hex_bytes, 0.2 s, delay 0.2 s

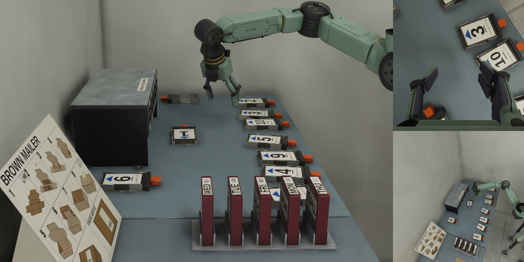R 87 453 1690, 20 90 38, 87 1 -49, 81. Base. Camera 549, 0 32 95, 100 0 0

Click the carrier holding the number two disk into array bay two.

A8D80C8EE74F713A0D526800800800
